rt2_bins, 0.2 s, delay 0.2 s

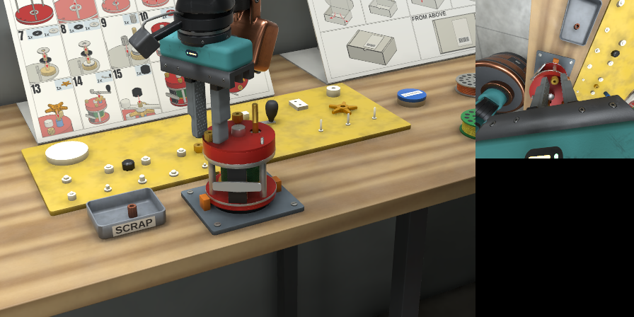R 597 339 119, 0 0 -100, 99 14 0, 24. Base. Camera -62 898 515, 66 -60 -45, -69 -73 -3

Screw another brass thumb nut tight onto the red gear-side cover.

0 128 128 128 128 128 211 200 128 128 128
